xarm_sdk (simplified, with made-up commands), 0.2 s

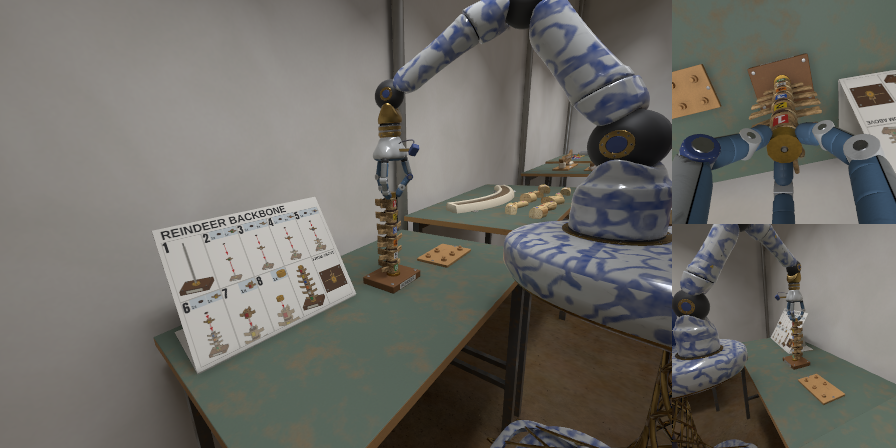R 507 138 1026, 2 2 -100, 61 79 2, 24, tips 0 -20 146, 19 9 147, -17 9 146. Base. Camera -63 756 1168, 78 -58 -26, -61 -79 -8
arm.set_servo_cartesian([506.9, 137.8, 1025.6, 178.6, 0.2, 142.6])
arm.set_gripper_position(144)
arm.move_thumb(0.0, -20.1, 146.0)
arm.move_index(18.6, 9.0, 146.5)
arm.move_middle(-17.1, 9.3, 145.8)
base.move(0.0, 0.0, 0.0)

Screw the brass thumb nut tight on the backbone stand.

arm.set_servo_cartesian([507.5, 138.8, 1026.3, 178.4, -0.4, 115.6])
arm.set_gripper_position(57)
arm.move_thumb(0.0, -11.6, 142.4)
arm.move_index(4.7, 3.2, 140.5)
arm.move_middle(-6.4, 3.8, 140.8)
